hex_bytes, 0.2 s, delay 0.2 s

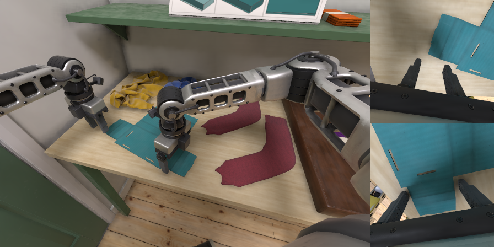R -32 417 276, 0 100 0, 51 0 86, 99. L -302 385 375, 0 100 0, 91 0 -42, 44. Base. Head -19 45. Camera 429, 0 70 71, 100 0 0

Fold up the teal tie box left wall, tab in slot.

8008008008008008003DA8067F98377E6809800F6F800800800800800
